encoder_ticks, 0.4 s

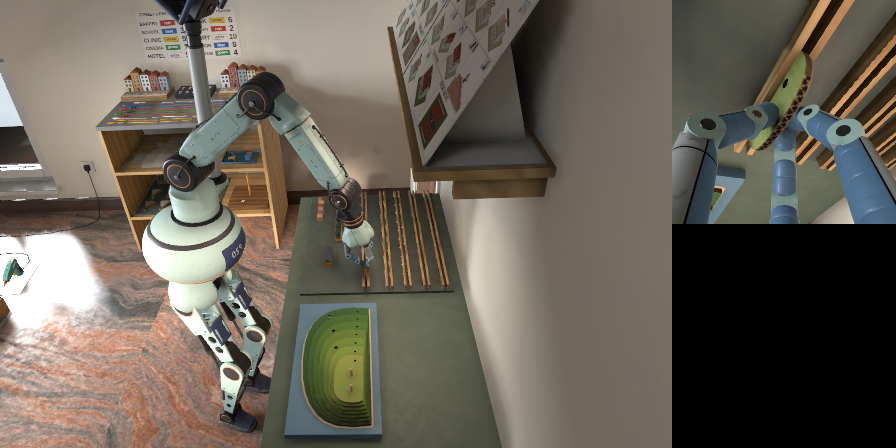R joints 2 39 104 11 21 -27, 545 0 898, 20 6 -98, 94 26 21, 1, tips 0 -13 146, 5 4 147, -5 4 146. Torso joints 320. Base. Camera 879 -1191 1909, -27 77 -57, 95 30 -6
2069,2492,3235,2175,2291,1740,1,0,-13,146,5,4,147,-5,4,146,320,0,0,2048

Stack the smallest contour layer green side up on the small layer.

2070,2472,3245,2177,2293,1737,33,0,15,129,-27,-15,116,25,-14,118,320,0,0,2048
